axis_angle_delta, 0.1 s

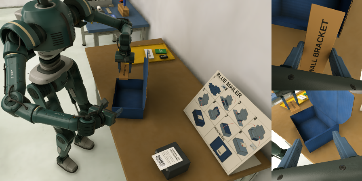R 535 -205 1045, 0 93 -37, 100 1 0, 65. L 399 163 974, 0 0 -100, -92 -39 0, 51. Base. Camera 904 -804 1763, -30 69 -66, 90 44 4

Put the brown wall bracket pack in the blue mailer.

right position: 0.0 0.0 0.0
left position: 2.5 -6.0 0.3; rotation: -0.97 -0.23 -0.07 0.5; gripper: 4.2
base: 0.0 0.0 0.0
